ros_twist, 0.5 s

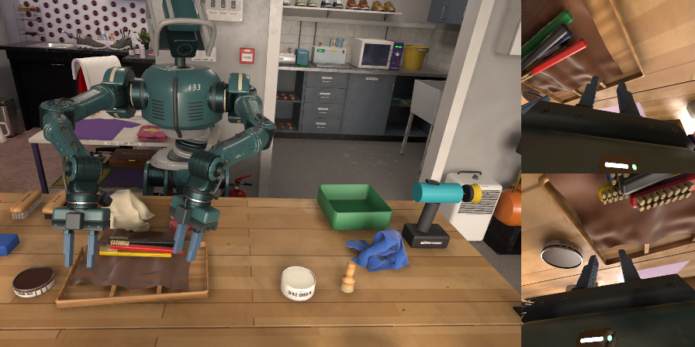R 692 -127 58, 44 -1 -90, 1 100 0, 38. L 680 106 82, 25 -21 -95, 63 78 -1, 34. Base. Camera 1351 229 604, -90 5 -43, 3 100 6

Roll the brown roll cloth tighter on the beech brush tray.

right_twist: {linear: {x: 0.000, y: 0.000, z: 0.000}, angular: {x: 0.00, y: 0.00, z: 0.00}}
right_gripper: {position: 0.038}
left_twist: {linear: {x: 0.032, y: -0.014, z: -0.031}, angular: {x: -0.05, y: -0.13, z: 0.65}}
left_gripper: {position: 0.034}
cmd_vel: {linear: {x: 0.000, y: 0.000}, angular: {z: 0.000}}
